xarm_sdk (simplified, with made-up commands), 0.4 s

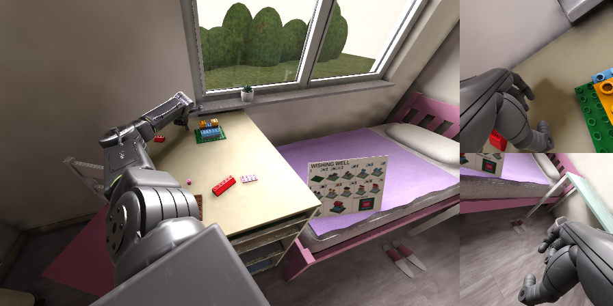R 423 -470 885, -1 0 -100, 99 14 -1, 22, tips 14 15 90, 13 63 92, 5 37 62, -8 34 55, -18 33 50. L 309 779 862, 0 0 -100, -1 -100 0, 22, tips 14 -15 91, 13 -64 92, 5 -36 62, -8 -34 55, -18 -33 50. Base. Head 55 41. Camera 104 68 1301, 43 62 -66, 82 -57 0
right.set_servo_cartesian([422.7, -469.6, 885.1, -179.7, 0.0, 98.1])
right.set_gripper_position(231)
right.move_thumb(14.1, 15.5, 90.3)
right.move_index(13.4, 63.5, 91.6)
right.move_middle(5.3, 36.6, 61.9)
right.move_ring(-8.3, 33.7, 55.5)
right.move_little(-18.2, 32.7, 49.7)
left.set_servo_cartesian([309.2, 779.4, 862.5, -179.8, 0.2, -0.4])
left.set_gripper_position(233)
left.move_thumb(13.8, -15.4, 90.7)
left.move_index(13.4, -63.7, 91.9)
left.move_middle(5.2, -36.4, 62.1)
left.move_ring(-8.1, -34.3, 55.2)
left.move_little(-17.6, -33.2, 50.0)
base.move(0.0, 0.0, 0.0)
head.move(54.9, 41.2)

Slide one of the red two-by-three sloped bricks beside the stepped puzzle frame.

right.set_servo_cartesian([417.7, -467.7, 888.6, -180.0, 0.2, 98.1])
right.set_gripper_position(234)
right.move_thumb(14.0, 15.4, 90.3)
right.move_index(13.1, 63.5, 91.5)
right.move_middle(5.4, 36.7, 61.4)
right.move_ring(-8.4, 33.7, 55.0)
right.move_little(-18.0, 32.7, 49.4)
left.set_servo_cartesian([304.2, 781.3, 861.6, -179.9, 0.0, -0.3])
left.move_thumb(13.7, -15.5, 90.7)
left.move_middle(5.2, -36.4, 62.0)
left.move_ring(-8.2, -34.3, 55.3)
left.move_little(-18.0, -33.2, 49.2)
base.move(-68.8, 26.2, 1.9)
